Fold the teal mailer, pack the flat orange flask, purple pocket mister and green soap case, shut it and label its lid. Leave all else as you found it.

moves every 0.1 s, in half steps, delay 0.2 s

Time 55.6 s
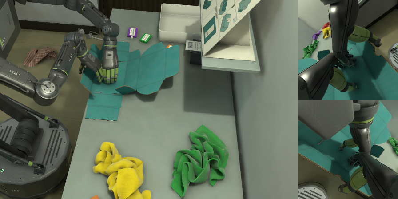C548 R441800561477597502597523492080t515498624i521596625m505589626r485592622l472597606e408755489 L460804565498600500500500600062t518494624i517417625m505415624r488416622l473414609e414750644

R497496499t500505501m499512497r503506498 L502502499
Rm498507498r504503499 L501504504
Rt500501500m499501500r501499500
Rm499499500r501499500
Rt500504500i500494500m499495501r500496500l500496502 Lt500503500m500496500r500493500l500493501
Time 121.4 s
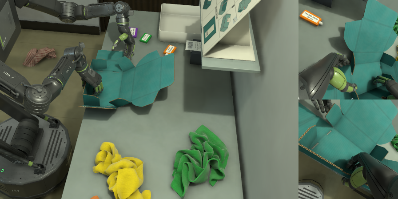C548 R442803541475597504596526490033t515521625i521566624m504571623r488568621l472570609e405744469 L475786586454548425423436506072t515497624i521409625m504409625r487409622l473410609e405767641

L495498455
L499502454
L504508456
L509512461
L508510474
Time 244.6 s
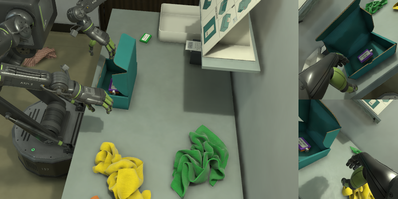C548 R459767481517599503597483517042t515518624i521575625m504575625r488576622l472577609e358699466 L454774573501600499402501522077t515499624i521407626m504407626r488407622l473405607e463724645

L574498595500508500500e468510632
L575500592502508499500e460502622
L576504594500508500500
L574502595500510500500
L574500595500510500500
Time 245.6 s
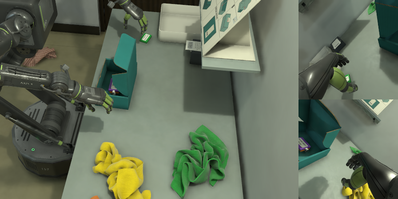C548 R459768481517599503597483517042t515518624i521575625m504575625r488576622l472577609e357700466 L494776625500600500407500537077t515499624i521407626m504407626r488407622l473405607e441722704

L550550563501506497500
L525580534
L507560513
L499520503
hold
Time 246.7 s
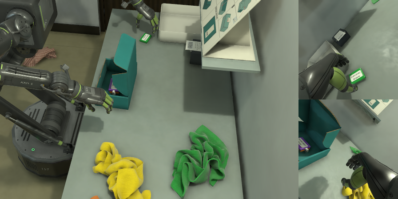C548 R459768481517599503597483517042t515518624i521575625m504575625r488576622l472577609e358699466 L507789642500600500409500542077t515499624i521407626m504407626r488407622l473405607e435727710

L497546503t499503500l500502501
L499534503
L498524501
Lt500501500l500499500
L498502501
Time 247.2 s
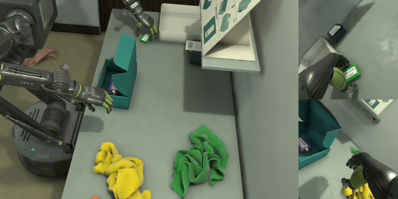C548 R459768481517599503597483517042t515519624i521575625m504575625r488576622l472577609e358699466 L507803642500600500409500542074t515497625i521409626m504408626r488407622l473408608e436733708

hold
hold
Lt500496500i500504500m500505500r500504500l500504501
hold
Lt500496500i500504500m500505500r500504500l500506501
Lt500496500i500504500m500505500r500504500l500506500
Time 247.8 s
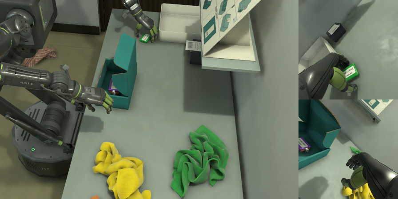C548 R459768481517599503597483517042t515518624i521575625m504575625r488576622l472577609e358699466 L507804642500600500409500542071t515496625i521411626m504410626r488410622l473410609e436734708

Lt500496500i500504500m500505500r500504500l500506500
Lt500496500i500504500m500505500r500504500l500505500
Lt500496500i500505500m500505500r500505500l500506500
Lt500496500i500505500m500505500r500505500l500506500
Lt500496500i500505500m500505500r500505500l500505500
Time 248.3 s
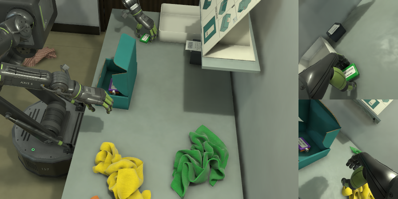C548 R459768481517599503597483517042t515519624i521575625m504575625r488576622l472577609e358699466 L507804642500600500409500542058t515490625i521417626m504417625r488416622l473419609e436734708

Lt500496500i500505500m500505500r500505500l499505500
Lt500496500i500505500m500505500r500505500l499505500
Lt500496500i500505500m500505500r500505500l500505500
Lt500495500i500506500m500505500r500506500l500505500
Lt500499500i500501500m500501500r500507500l500502500
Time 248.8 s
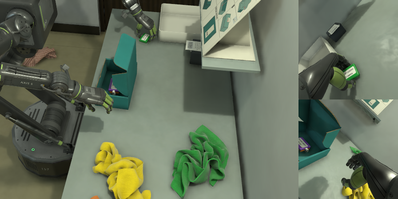C548 R459768481517599503597483517042t515519624i521575625m504575625r488576622l472577609e358699466 L507804642500600500409500542045t515485625i521425626m504425625r488424622l472428609e436734708

Lt500492499i500503499m500501499l500499500
Lt500485498i500506499m500502499r500502499
Lt501480496i500509498m500504498r500503499l500499500
Lm500504499
Lt500481496i500510498m500506499r500503499l500502500
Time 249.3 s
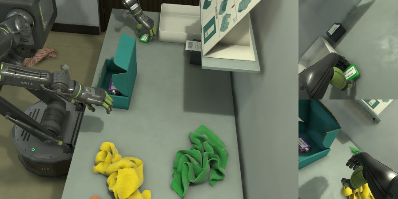C548 R459768481517599503597483517042t515518624i521575625m504575625r488576622l472577609e358699466 L507804642500600500409500542042t516484625i521427625m504427625r487428622l473429609e436734708

Li500511498
hold
hold
L499472503e503480501
L501444502
L501420502
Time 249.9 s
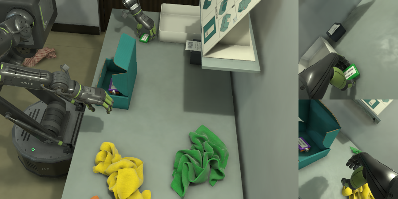C548 R459768481517599503597483517042t515518624i521575625m504575625r488576622l472577609e358699466 L507804642500600500409500542041t516483624i521427625m503427625r487428622l473431609e436734708

L498408501t498481497
L491402493
L483410481
L462444458500496500500
L443476435500494500500e519488483
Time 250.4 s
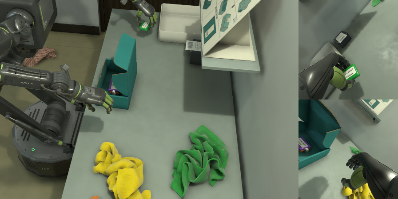C548 R459768481517599503597483517042t515518624i521575625m504575625r488576622l472577609e358699466 L506781641501600500409501542041t515483625i521427625m503427625r487428622l473431609e435725710

L437492423500494500500e530494470
L436496421499494503500e535498466
L435498423499494503500
L435496425500494500500
L435496423500492500500
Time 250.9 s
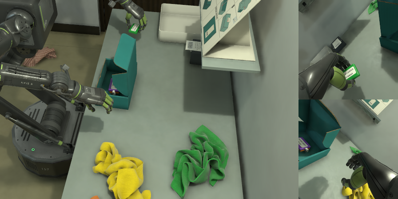C548 R459768481517599503597483517042t515518624i521575625m504575625r488576622l472577609e358700466 L491776622500600500407500537041t515483625i521427625m503427625r487428622l473431609e440722705

L435496423500492500500
L437496423500494500500
L437496423500494500500e546500409
L435496425498494501500e541498405
L435496425498494501500
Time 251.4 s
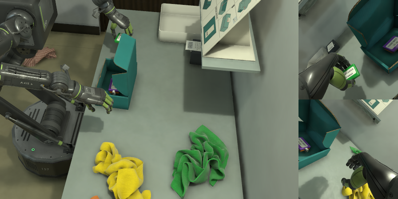C548 R459768481517599503597483517042t515518624i521575625m504575625r488576622l472577609e358700466 L474775600500600500405500530041t515483625i521427625m503427625r487428622l473431609e453723688

L435498425501492502500
L438496422501492502500
L451498415500494500500
L468502409500494500500e500504381
L491506408500492500500e494500394
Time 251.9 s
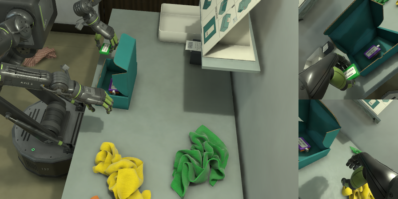C548 R459768481517599503597483517042t515518624i521575625m504575625r488576622l472577609e358699466 L457775578500600500403500524041t515483625i521427625m503427625r487428622l473431609e462725659

L512508407500492500500e488504405
L522508407498494501500e482508413
L524506413497494499500t501481496i500509498m501505499r501503499e482502424
L516504448e485502452
Re499502498
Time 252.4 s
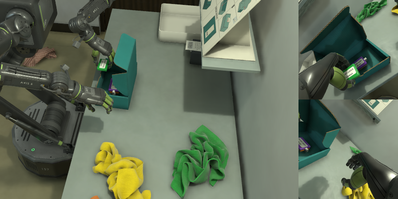C548 R459768481517599503597483517042t515518624i521575625m504575625r488576622l472577609e358699466 L458777552499600500401499517041t515483625i521427625m504427625r487428622l473431609e461726631

hold
L500502506i499510498r500502500
hold
hold
L533514492500498500500
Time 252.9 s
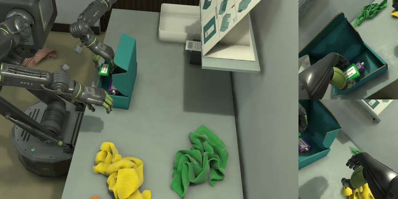C548 R459768481517599503597483517042t515518624i521575625m504575625r488576622l472577609e358699466 L459777548500600500401500516041t515483624i521427625m504427625r488427622l473431609e459727626

L563530486
L554548491500498500500e494548500
L533560497e489566500
L513560500e487562498
L501546502e489544498
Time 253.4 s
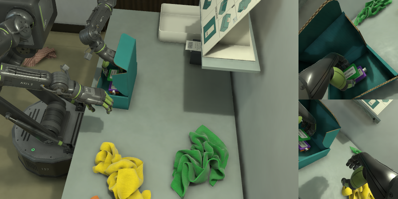C548 R459768481517599503597483517042t515518624i521575625m504575625r488576622l472577609e358699466 L470786545500600500401500515041t515483624i520427625m504427625r488427622l473431609e458732626

L496532501e490532497
L499520503e493524498
L499510503
hold
hold
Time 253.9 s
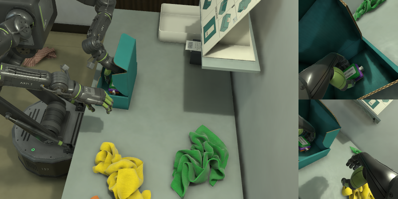C548 R459768481517599503597483517042t515518624i521575625m504575625r488576622l472577609e358699466 L471796545500600500401500515041t515483624i520427625m504427625r488427622l473431609e456743626

Lt500486498i500507499m500504499
Lt500495500i500503500m500502500r500501500
Lt500501500i500499500m500499500r500499500l500499500
Lt500503500i500497500m500497500r500496500l500496500
Lt500504500i500495500m500495500r500494500l500494500
Lt500504500i500494500m500494500r500493500l500490500
Lt500501500i500496500r500496500l500492500
Lt500499500l500494500
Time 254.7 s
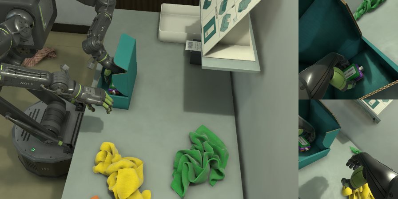C548 R459768481517599503597483517042t515518624i521575625m504575625r488576622l472577609e358700466 L471796545500600500401500515049t515487625i521423626m504423626r488422622l473426609e456744626

Ll500497500
Ll500498500
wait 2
L499464503t500488500i500511500m500512500r500511500l500511500
L494430502t500495500i500502500m500502500r500506500l500506500
L472418506t500497500i500503500m500504500
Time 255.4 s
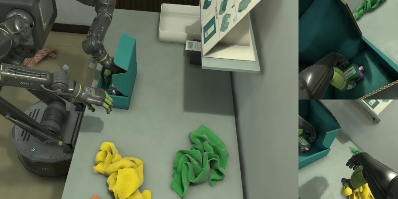C548 R459768481517599503597483517042t515518624i521575625m504575625r488576622l472577609e358700466 L471796545500600500401500515051t515486625i521420626m504420626r488420622l473418609e456744626

L447426512500502500500t500495500i500505500m500505500r500504499l500503500e509454495
L432444535494512496500t500494499i500505499m500504499l500504500e516452522
L428464561491522493500t500496500i500505500m500504500e520474557
L444480588485536488500t500495499i500503499m500502499r500501500e523490602
L465488604480546486500t500490498i500506499m500504499
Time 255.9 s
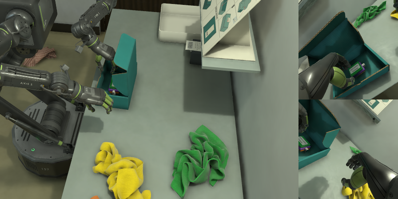C548 R459768481517599504597483517042t515518624i521575625m504575625r488576622l472577609e358699466 L459777550503600497402503521031t515476624i521430625m504429625r488430621l473428609e459734628

L482492610480550486500t499500500i501500500m500501500
L498496609480550486500t500504501i500498501e476500695
L514502601480548486500e448492701
L529504594480548486500
L538504590480546486500
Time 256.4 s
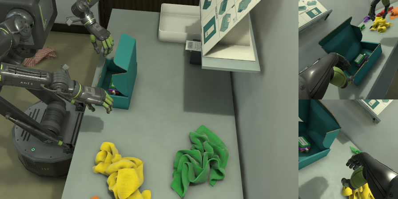C548 R459768481517599503597483517042t515518624i521575625m504575625r488576622l472577609e358699466 L454775576511597476421523557028t515474624i521431625m504432625r488430621l473428609e460733669

L542506589482544485500
L542506583483540487500
L537504570483536489500
L536502559484532491500
L538500561483530489500e496416499
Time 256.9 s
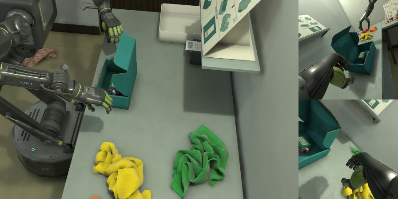C548 R459768481517599503597483517042t515518624i521575625m504575625r488576622l472577609e358700466 L464777599509590457454542578029t515475625i521431626m504431625r488430621l473428609e435726710

L545502573483536487500e499446496
L545508586483544487500e503490497
L547510596483550487500e513528493
L545510592483548487500e519546489
L527508558488530491500
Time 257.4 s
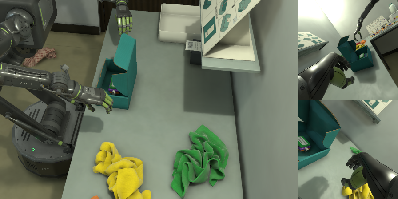C548 R459768481517599503597483517042t515518624i521575625m504575625r488576622l472577609e358699466 L476777619502581441489559580029t515475625i521431626m504431625r488430621l473428609e432712712

hold
hold
hold
hold
hold
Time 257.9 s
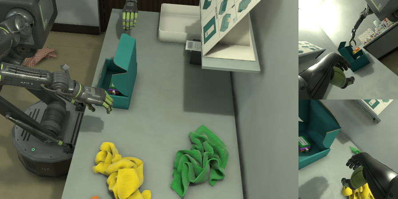C548 R459768481517599503597483517042t515519624i521575625m504575625r488576622l472577609e358699466 L481779629495577436507564576029t515475625i521431626m504431625r488430621l473428609e435718710

hold
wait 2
B498497499
B493487497
L497498497 B485473493
B477461490
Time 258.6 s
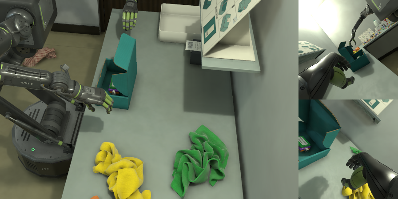C548 R459768481516599503597483517042t515519624i521575625m504575625r488576622l472577609e357699465 L481779628495577436506564576029t515475625i521431626m504431625r488430621l473428609e435718710

B473454488
B472453487
B474456488
B479463490
B486475493
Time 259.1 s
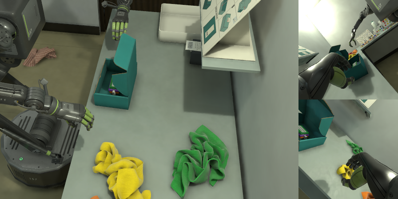C548 R440768457517599503598483513042t515518624i521575625m504575625r488576622l472577609e338699447 L467778603493577436510564576029t515475625i521431626m504431625r488430621l473428609e425718688

B493489497
hold
L505502509
hold
hold
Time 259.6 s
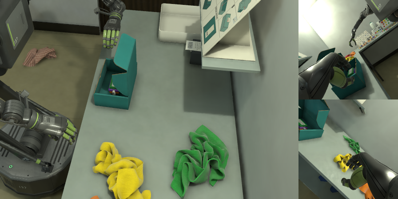C548 R429768446517598502598483511042t515518624i521575625m504575625r488576622l472577609e327699436 L459778591491577436511564576029t515475625i521431626m504431625r488430621l473428609e419718676

hold
hold
hold
hold
R514482546501502502500t500496500i500503500m500504500r500504500l500504500 L517516477
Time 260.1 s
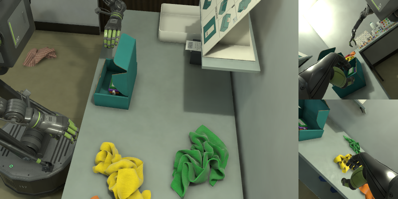C548 R430768446517599502598483511042t515518624i521575625m504575625r488576622l472577609e328699436 L460778591491577437511564576029t515475625i521431626m504431625r488430621l473428609e419718676

R527466588499502504500t500492500i500507500m500508500r500508500l501506500 L536532453
R532460603499502503500l501506500 L539534454
R533460601499504503500l500504500 L532524472e525534468
R529464589501506502500 L519510487
R522468575e589662494 L504502499
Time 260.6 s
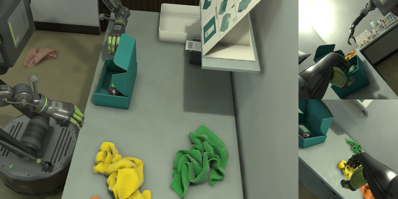C548 R435763461515599502598485510054t515512624i521581625m504582625r488582622l473583610e333703434 L466784584491577436511564576029t515475625i521431626m504431625r488430621l473428609e426722668

R520466576499502503500e612638511
R527464588497502503500
R532462601497504503500
R533460605499504504500
R530458604499502504500
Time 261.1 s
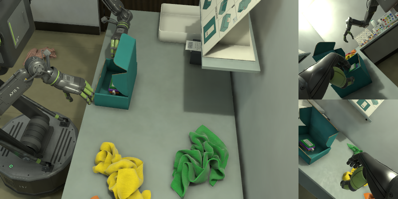C548 R442754484513599501599487506057t515511624i521582625m504583625r488583622l472585610e361740434 L469786582491577436511564576029t515475625i521431626m504431625r488430621l473428609e428725666

R528458603499502503500e627474565
R528460603499504503500e607440558
R529460600499504503500e592420557
R529460600499504503500e581414562
R531460599501504502500e567406563
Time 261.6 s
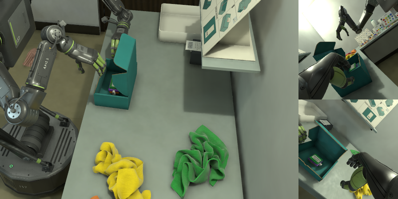C548 R451743512509600500600491502057t515511624i521582625m504583625r488583622l472585610e398738452 L469786582491577436511564576029t515475625i521431626m504431625r488430621l473428609e427725667

R526466586501502502500e549416559 Le501498497
R512480547e525456536
R500494511e507492513
R498496494502500499500e500502500
Re497502499
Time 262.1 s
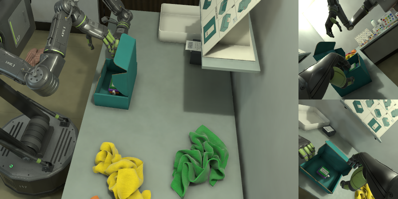C548 R458735536507600499600493500057t515511624i521582625m504583625r488583622l472585610e414717467 L469786583491576436511564576029t515475625i521431626m504431625r488430621l473428609e428724666

R497496499
hold
hold
hold
hold
